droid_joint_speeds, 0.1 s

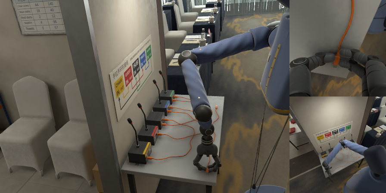R joints 81 -10 -113 95 -65 -11 10, 503 308 6, -1 8 -100, -100 -7 1, 8, tips 0 -17 159, 15 13 161, -15 13 160. Torso joints 828. Base. Camera 531 1491 1085, 21 -87 -45, -98 -18 -10

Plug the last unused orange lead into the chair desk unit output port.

[0.00, 0.00, 0.00, -0.01, 0.00, 0.00, -0.01, 1.00, 0.000, 0.032, -0.035, 0.000, -0.024, -0.025, 0.000, -0.024, -0.025, -0.001, 0.000, 0.000, 0.00]
